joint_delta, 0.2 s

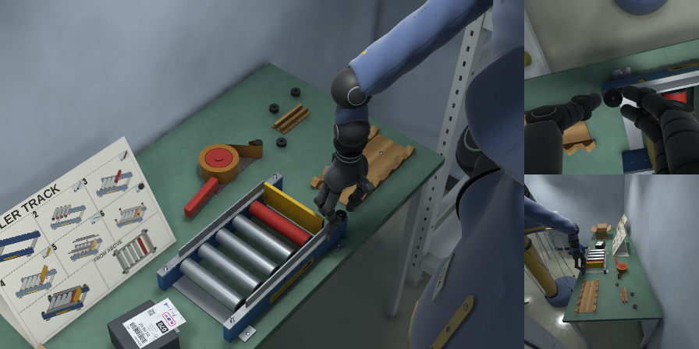R joints 46 98 -88 126 -52 -18 68, 325 -612 100, 0 0 -100, 72 70 0, 28, tips 0 -26 176, 15 24 179, -15 25 178. Torso joints 886. Base. Camera 281 603 1460, 14 -68 -72, -98 -20 1

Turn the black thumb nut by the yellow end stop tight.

R486500512498503501264501t500500500i500500500m500500500 B500500500
